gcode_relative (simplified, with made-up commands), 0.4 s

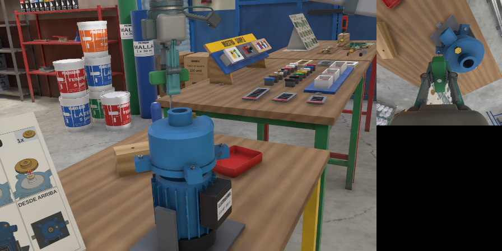R 873 111 310, 0 2 -100, -77 64 2, 20. Base. Camera 490 680 451, 50 -81 -31, -86 -51 -5

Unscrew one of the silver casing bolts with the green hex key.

G91 G1 X-0.3 Y1.5 Z-0.2 A-0.1 B0.0 C-50.8 S11.0
